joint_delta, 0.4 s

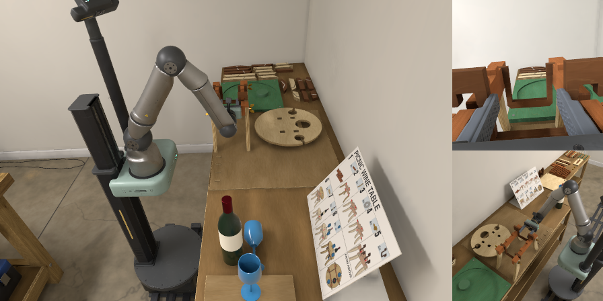R joints 7 27 14 131 92 82 21, 411 259 243, -1 100 0, 100 1 1, 64. Torso joints 540. Base. Camera 501 -976 929, -8 78 -62, 100 4 -8

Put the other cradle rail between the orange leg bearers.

R499513499502501499485509 B500500500
